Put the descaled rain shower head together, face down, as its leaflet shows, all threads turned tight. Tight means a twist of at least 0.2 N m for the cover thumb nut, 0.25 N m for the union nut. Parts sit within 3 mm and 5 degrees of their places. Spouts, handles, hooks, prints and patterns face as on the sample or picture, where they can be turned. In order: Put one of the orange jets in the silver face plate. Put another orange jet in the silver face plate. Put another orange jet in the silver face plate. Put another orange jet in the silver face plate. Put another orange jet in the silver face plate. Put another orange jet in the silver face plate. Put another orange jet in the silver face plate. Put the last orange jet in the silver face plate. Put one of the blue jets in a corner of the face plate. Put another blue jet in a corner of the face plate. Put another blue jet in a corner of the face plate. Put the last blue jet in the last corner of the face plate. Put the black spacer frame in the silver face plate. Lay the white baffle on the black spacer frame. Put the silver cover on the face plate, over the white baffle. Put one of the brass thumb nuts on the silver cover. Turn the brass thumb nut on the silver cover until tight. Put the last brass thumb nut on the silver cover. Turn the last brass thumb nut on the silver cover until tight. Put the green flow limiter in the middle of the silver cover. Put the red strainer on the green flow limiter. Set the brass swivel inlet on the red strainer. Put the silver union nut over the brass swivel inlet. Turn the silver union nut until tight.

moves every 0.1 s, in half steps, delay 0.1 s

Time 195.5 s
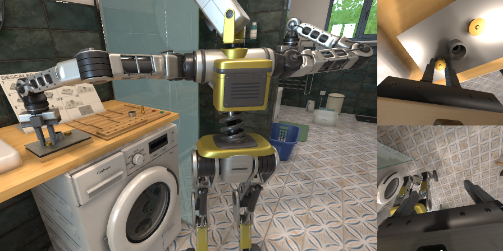C522 R622538506500600500600500507110e672516466 L368587417500600500598500519024e435515396

L501500502500608500500
L501500502500604500500
L501500502500578500500
L501500502500552500500
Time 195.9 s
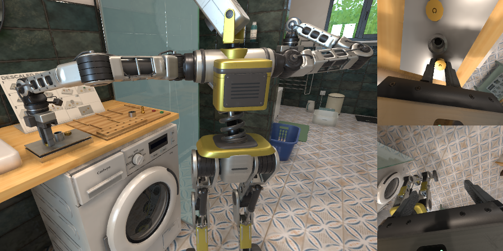C522 R622538505500600500600500507110e672516466 L368587417500600500582500443024e435517396

L501500502500540500500
L501500502500538500500
L500500500500538500500
L500500500500536500500
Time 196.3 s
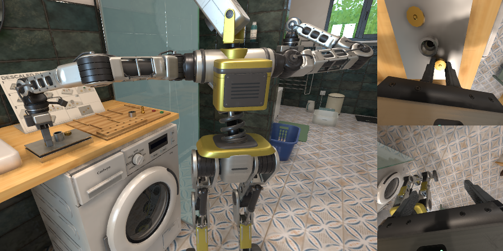C522 R622538506500600500600500507110e672516466 L368587417500600500564500423024e435518396

L500500500500524500500
L500500500500512500500
hold
hold
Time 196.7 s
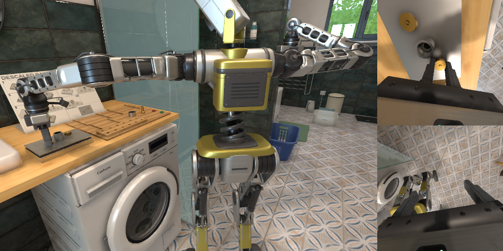C522 R622538506500600500600500507110e672517466 L368587417500600500556500417024e435518396

L500500500500504500511
hold
hold
hold
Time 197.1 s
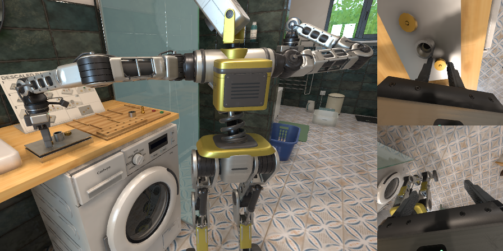C522 R622538506500600500600500507110e672516466 L368587417500600500555500417035e435518396

L500498500
L500486500
L504468503
L514450515
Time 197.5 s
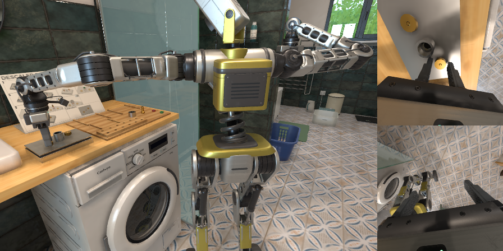C522 R622538506500600500600500507110e672516466 L368585418500600500555500416035e435518396

L528444533
L545458556
L561478575
L567492583
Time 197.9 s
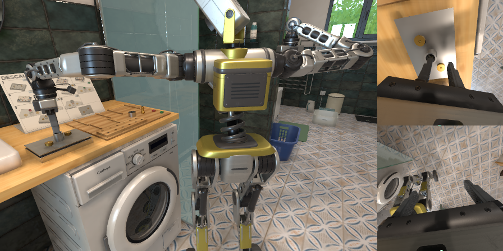C522 R622538506500600500600500507110e672516466 L375575426500600500555500416035e438512394

L568498585
L569502586
L569502586
L571502585
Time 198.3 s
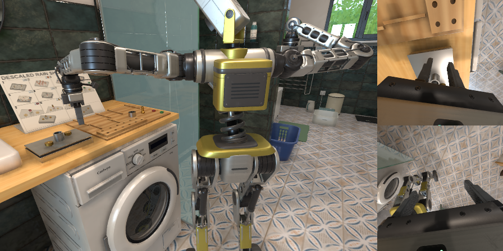C522 R622538506500600500600500507110e672516466 L390574445500600500555500416035e440509393

L570500584
L568500585
L568500585
L568500585
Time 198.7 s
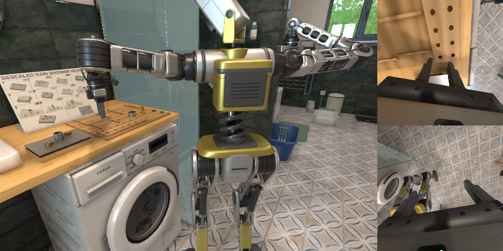C522 R622538506500600500600500507110e672516466 L407574465500600500555500416035e434508399

L568500585
L568500585e453516559
L568500585e451520569
L569500586e452520579
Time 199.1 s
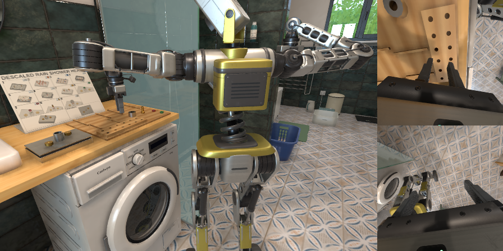C522 R622538506500600500600500507110e672516466 L419574481500600500555500416035e426509408

L570502584e456522591
L570500584e459530594
L568500585
L568500585
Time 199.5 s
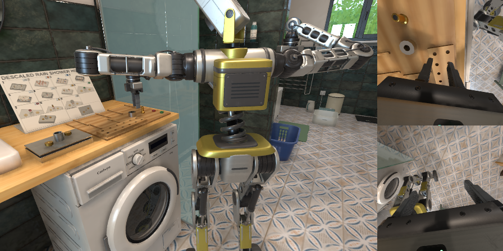C522 R622538505500600500600500507110e672516466 L436574501500600500555500416035e415516432

L568502585
L568502585
L568504585
L565516577
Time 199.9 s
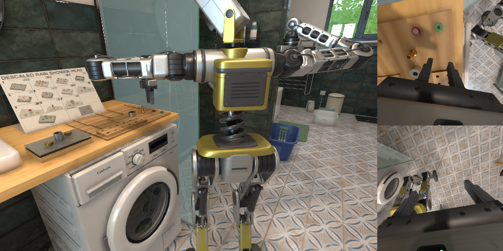C522 R622538506500600500600500507110e672516466 L449575517500600500555500416035e413522451

L555528567
L535534543
L517532521
L504520504
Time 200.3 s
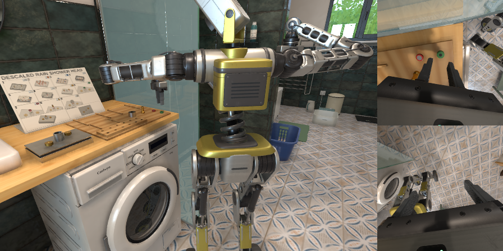C522 R622538506500600500600500507110e672516466 L459580529500600500555500416035e416529470

hold
hold
hold
L500508500
L502520499
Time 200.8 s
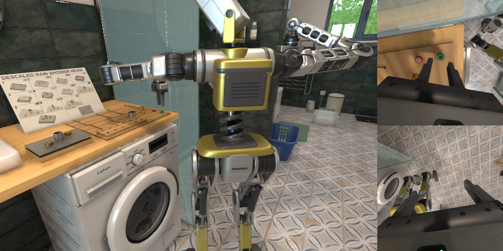C522 R622538506500600500600500507110e672516466 L459582529500600500555500416035e417529471

L502536499
L500544500
L500538500
L500526500
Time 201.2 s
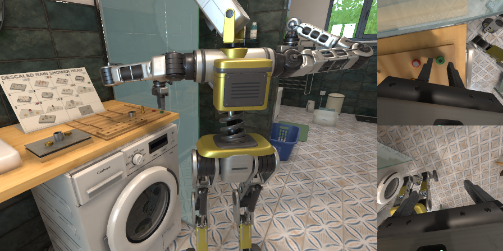C522 R622538506500600500600500507110e672516466 L459589529500600500555500416035e417531471

L500512500
hold
hold
L500500500500500500465
hold
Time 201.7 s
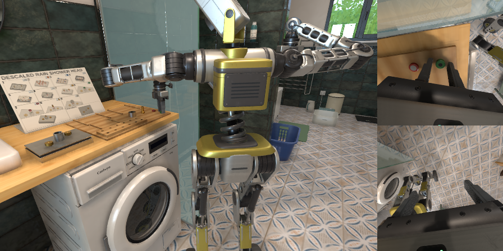C522 R622538506500600500600500507110e672516466 L459592529500600500555500416035e417532471

hold
hold
L500498500
L500484500
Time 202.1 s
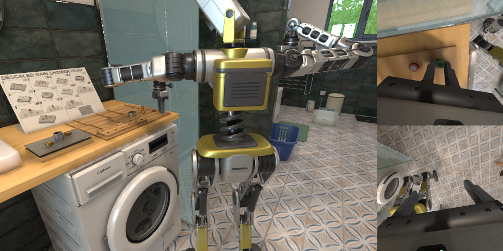C522 R622538506500600500600500507110e672516466 L459592529500600500555500416021e417532471

L499464498e496482497
L496438495
L489420487
L469426464
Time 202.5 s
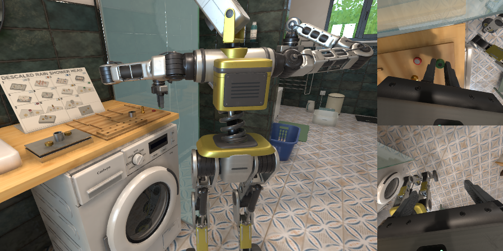C522 R622538506500600500600500507110e672516466 L459583528500600500555500416021e416529470

L446444440
L432470424
L427490420
L426498418
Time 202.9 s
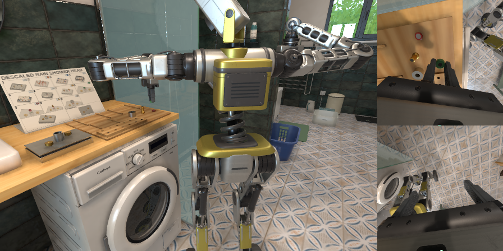C522 R622538505500600500600500507110e672516466 L447573515500600500555500416021e413523455

L425500416
L425500416
L425500416e532470397
L425498416e537480404
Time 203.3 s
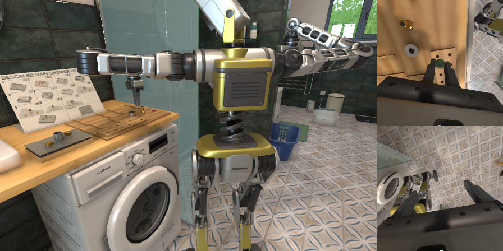C522 R622538505500600500600500507110e672516466 L431572497500600500555500416021e416514430

L424498419
L424500419
L424500417
L425498416
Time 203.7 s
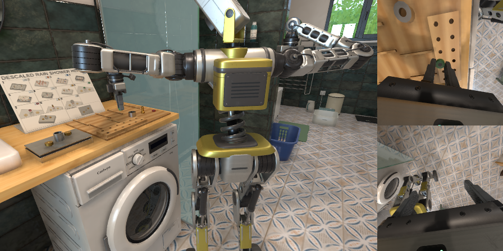C522 R622538506500600500600500507110e672516466 L415572480500600500555500416021e424510411

L426498418e537496453
L426498418e531504463
L424498417
L424498417
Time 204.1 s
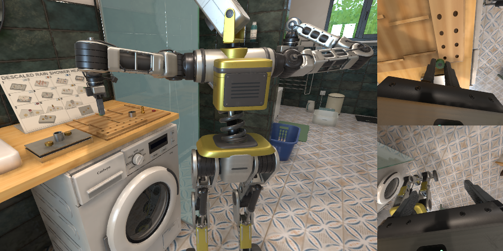C522 R622538506500600500600500507110e672516466 L397572460500600500555500416021e434509398

L425500416
L426500418
L426500418
L428498422
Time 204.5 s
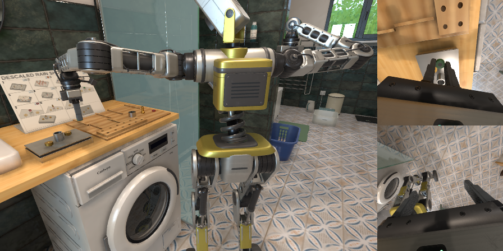C522 R622538506500600500600500507110e672516466 L381572442500600500555500416021e436509396

L436498429
L452498448
L468500467
L483500484
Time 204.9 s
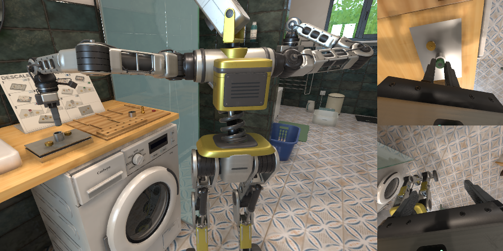C522 R622538505500600500600500507110e672516466 L371571431500600500555500417021e435510397

hold
hold
hold
L500512500
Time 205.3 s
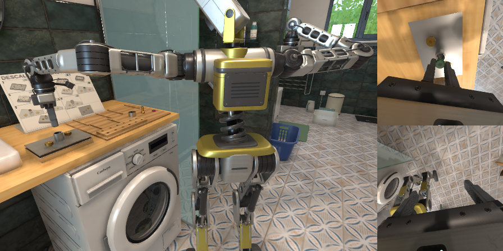C522 R622538506500600500600500507110e672516466 L370571430500600500555500416021e434511398

L500524500
L500532500
L500532500
L501526502
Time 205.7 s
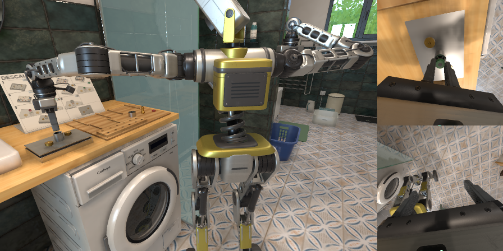C522 R622538506500600500600500507110e672516466 L369577429500600500555500416021e434512398

L500518500
L500510500
hold
hold
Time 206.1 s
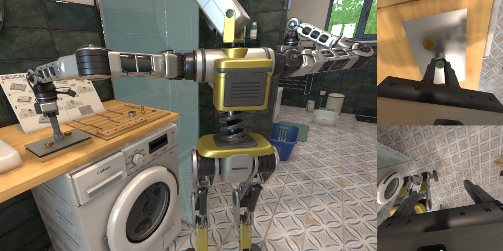C522 R622538506500600500600500507110e672516466 L370580430500600500555500416021e433513398

hold
L500502500500500500514
hold
hold
hold
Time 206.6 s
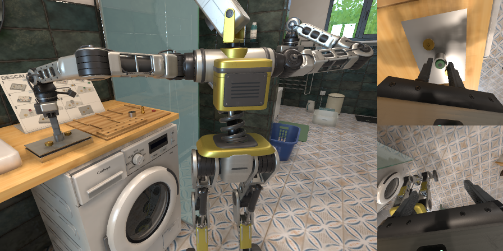C522 R622538506500600500600500507110e672516466 L370580430500600500555500416035e433514398

L502492504
L504478507
L517472525
L538476555
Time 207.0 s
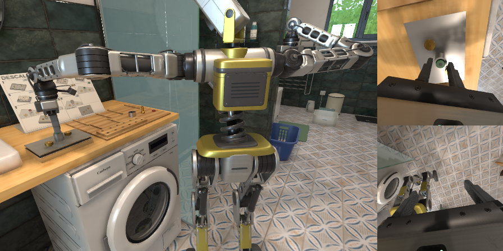C522 R622538506500600500600500507110e672516466 L370577431500600500555500416035e434513398

L556486577
L563494587e497496504
L563498592e488500512
L564500593e486498516
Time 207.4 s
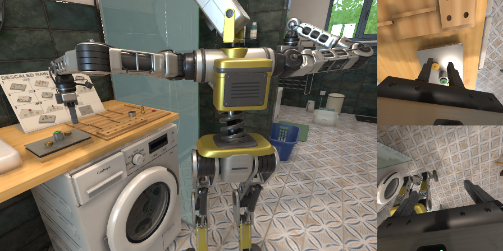C522 R622538506500600500600500507110e672516466 L382574447500600500555500416035e434510398

L566500593e477498527
L566500594e473504531
L564500593
L564502593
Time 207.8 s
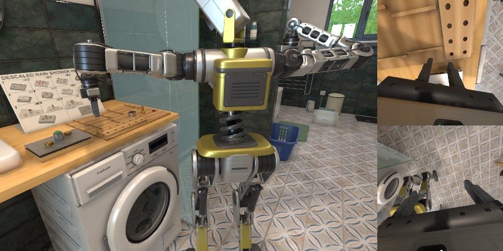C522 R622538506500600500600500507110e672516466 L396574467500600500555500416035e430510403

L564500593
L566500593
L566500593
L566500593
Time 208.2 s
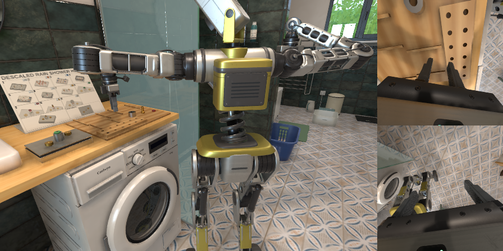C522 R622538506500600500600500507110e672516466 L412574490500600500555500416035e420512418

L564500593
L564500593
L564500593
L566500593
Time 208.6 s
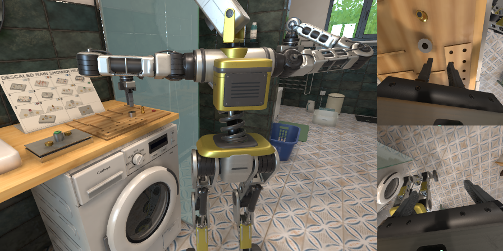C522 R622538506500600500600500507110e672516466 L424574507500600500555500416035e415516433

L566502593
L564502593
L561508588
L556520582e518520596
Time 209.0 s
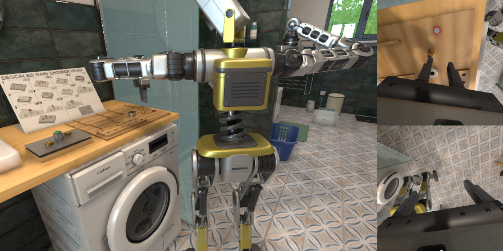C522 R622538506500600500600500507110e672516466 L438575527500600500555500416035e413523456

L544532563e518514573
L525534537e512514539
L511528513
hold
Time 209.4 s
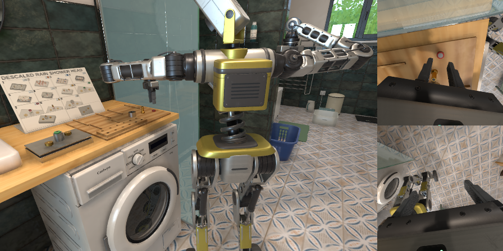C522 R622538506500600500600500507110e672517466 L445581538500600499555500416035e417527472

L500504500
hold
hold
L500510500
L502522499
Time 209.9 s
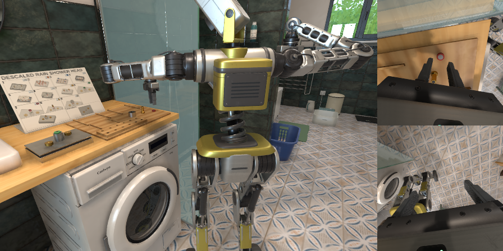C522 R622538506500600500600500507110e672516466 L446582538500600500555500416035e417528472

L502536499
L500544500
L500540500
L500528500
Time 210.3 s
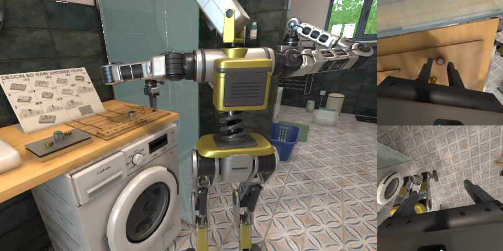C522 R622538506500600500600500507110e672516466 L446591538500600500555500416035e417530472

L500514500
hold
hold
hold
L500500500500500500465
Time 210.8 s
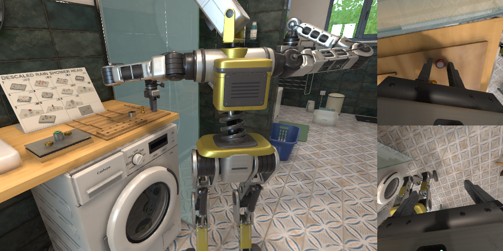C522 R622538506500600500600500507110e672516466 L446593538500600500555500416035e417531472

hold
hold
hold
L500492500
L500476500
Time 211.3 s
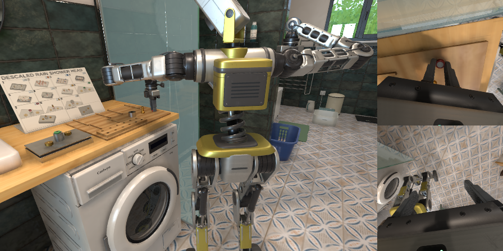C522 R622538506500600500600500507110e672516466 L446593538500600500555500416021e417531472

L499452498
L495426494
L481420476
L463434447
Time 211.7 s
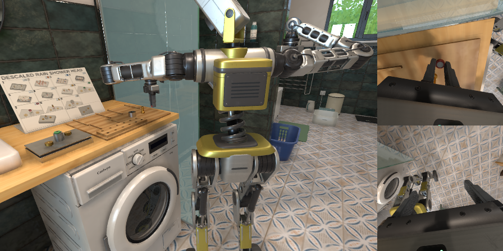C522 R622538506500600500600500507110e672516466 L445581537500600500555500416021e416527469

L448458425
L440478414
L438494410
L437498408
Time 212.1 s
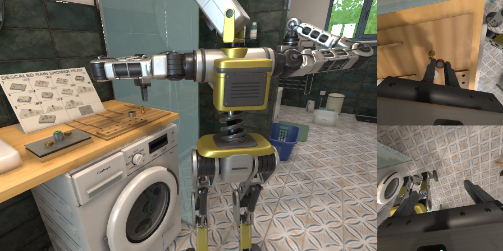C522 R622538506500600500600500507110e672516466 L435573523500600500555500416021e413523455

L437500408e509472395
L435500409
L436498411
L437498408
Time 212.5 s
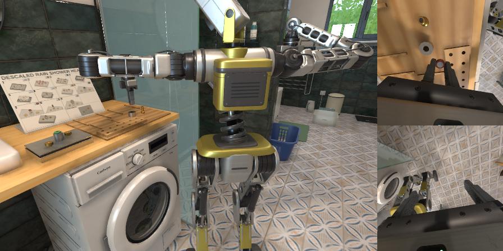C522 R622538506500600500600500507110e672516466 L422573504500600500555500416021e415516432

L437498408
L435498409e537484426
L435498409e538492432
L436498411e536496442
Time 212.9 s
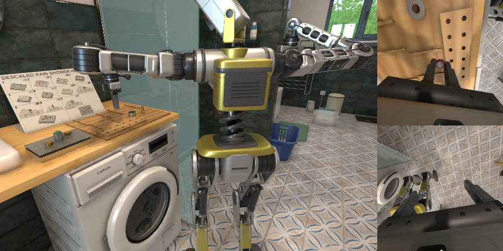C522 R622538505500600500600500507110e672516466 L408572484500600500555500416021e422511414

L436498411
L435498409
L435498409
L437498408
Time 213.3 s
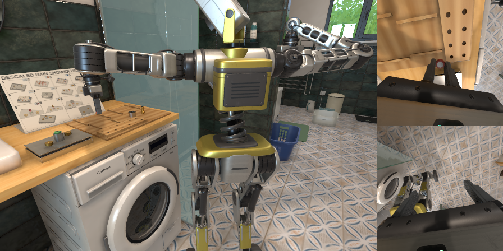C522 R622538506500600500600500507110e672516466 L394572465500600500555500416021e430510403

L437500408
L435498409
L437498413
L441498417
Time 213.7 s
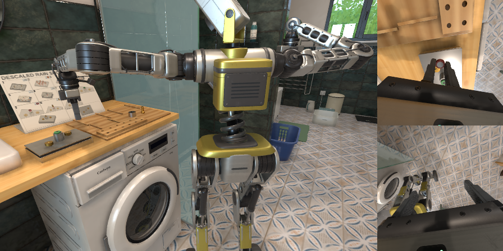C522 R622538506500600500600500507110e672516466 L381572446500600500555500416021e434510398

L453500432
L465500452
L480500474
L492498488
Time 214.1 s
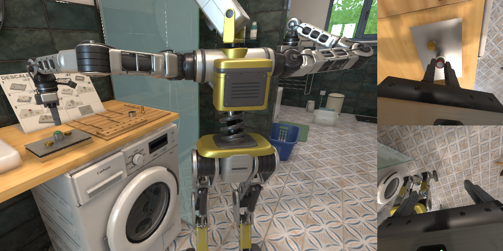C522 R622538505500600500600500507110e672516466 L371571431500600500555500416021e434511398

hold
L500500500
hold
hold
L501508502
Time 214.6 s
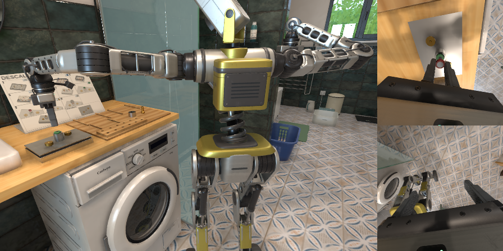C522 R622538506500600500600500507110e672516466 L369571429500600500555500416021e434511398

L501518502
L501524502
L501526502
L500524500
